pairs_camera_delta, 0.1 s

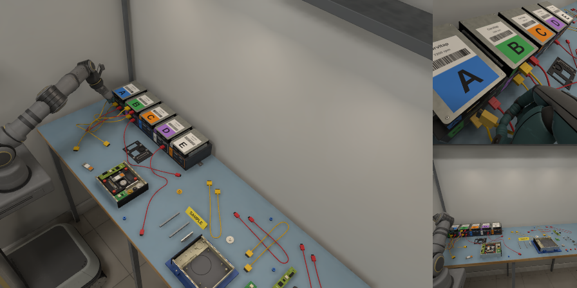R -539 -220 1704, -20 32 93, 73 67 -7, 0, tips 15 33 91, 16 44 92, 6 38 53. Base. Camera 1203, 10 -69 -72

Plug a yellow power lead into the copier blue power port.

position x=-1 y=-1 z=-1 rotation rx=+7.3 ry=-9.7 rz=+12.8 thumb thumb_x=+1 thumb_y=+10 thumb_z=-6 index index_x=+2 index_y=-8 index_z=-6 middle middle_x=+0 middle_y=+0 middle_z=+0 | base forward=+0 left=+0 turn_left=+0.0
